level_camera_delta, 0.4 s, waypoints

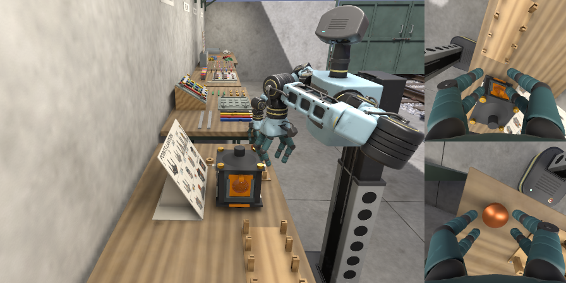R 253 628 1490, 0 100 0, 41 0 -91, 57, tips 19 -37 131, 19 36 131, -19 36 131, -19 -36 131. L 185 379 767, 1 100 0, -94 1 -35, 38, tips 19 27 131, 19 -27 131, -19 -26 131, -19 27 131. Base. Camera 676, 0 39 92, 100 0 0

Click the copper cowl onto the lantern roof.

R500527500500499500487t500504500i500495499m500495499r500505499 L500499500501501500499t500501500m500500500r500500500 B500500500
